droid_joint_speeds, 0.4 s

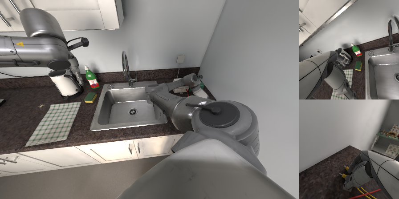R joints 60 19 116 75 -109 -69 124, 263 -742 27, -10 -42 -90, -97 23 0, 1, tips 18 38 122, 19 64 124, 7 47 80, -11 44 72. L joints 111 37 -90 106 73 -75 97, 655 -56 353, 0 0 -100, -100 0 0, 104, tips 9 10 133, 25 -112 135, 6 -113 135, -11 -113 131. Torso joints 839. Base. Camera 119 -54 628, 53 -44 -73, -64 -77 0

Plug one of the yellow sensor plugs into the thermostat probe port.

[-0.03, -0.02, 0.06, 0.00, 0.04, 0.20, -0.14, 1.00, 0.000, 0.007, -0.004, 0.000, -0.006, -0.005, 0.000, 0.000, -0.003, 0.000, 0.000, 0.000, 0.00, 0.00, 0.00, 0.00, 0.00, 0.00, 0.00, 0.00, 0.000, 0.000, 0.000, 0.000, 0.000, 0.000, 0.000, 0.000, 0.000, 0.000, 0.000, 0.000, 0.001, 0.000, 0.000, 0.000]
